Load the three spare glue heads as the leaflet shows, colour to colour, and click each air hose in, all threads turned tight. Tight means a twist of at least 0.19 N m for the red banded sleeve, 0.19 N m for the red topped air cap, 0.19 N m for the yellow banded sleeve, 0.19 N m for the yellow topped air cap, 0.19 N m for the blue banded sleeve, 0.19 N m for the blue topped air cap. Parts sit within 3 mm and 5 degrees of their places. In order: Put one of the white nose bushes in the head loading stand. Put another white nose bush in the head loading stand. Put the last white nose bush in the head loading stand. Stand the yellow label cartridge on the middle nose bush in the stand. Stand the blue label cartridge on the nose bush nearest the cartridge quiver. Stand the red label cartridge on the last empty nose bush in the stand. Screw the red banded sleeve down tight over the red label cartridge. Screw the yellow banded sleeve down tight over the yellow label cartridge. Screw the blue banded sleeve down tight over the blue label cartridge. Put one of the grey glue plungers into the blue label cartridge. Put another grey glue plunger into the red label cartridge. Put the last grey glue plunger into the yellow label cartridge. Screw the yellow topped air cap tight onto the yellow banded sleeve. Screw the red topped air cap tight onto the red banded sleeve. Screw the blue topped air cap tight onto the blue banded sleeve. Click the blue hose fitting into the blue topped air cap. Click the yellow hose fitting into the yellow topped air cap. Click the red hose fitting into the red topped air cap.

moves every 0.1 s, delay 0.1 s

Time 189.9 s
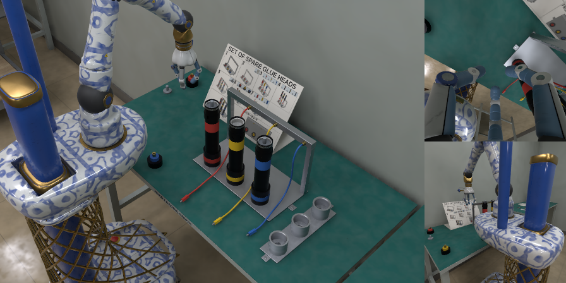C542 R473778644500600499578499437038t500473647i523514646m477514647e426664602

R485533548501495500500
R488535547501496500500
R488536547502496500500
R489536548502497500500
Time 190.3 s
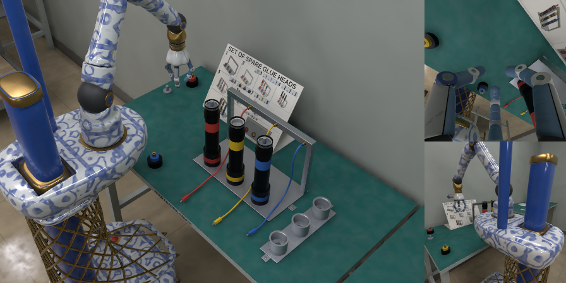C542 R465792665499600499582500443038t500473647i523514646m477514647e429674618

R488535547501498499500
R487535548501498499500
R486534548
R485534549502499500500
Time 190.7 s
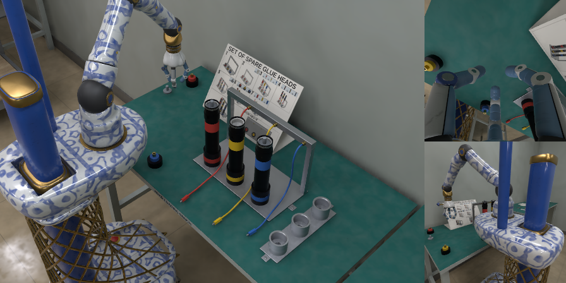C542 R459807685500600499584500446038t500473647i523514646m477514647e429688635

R485533548
R484533549
R484531547501499499500
R485529543
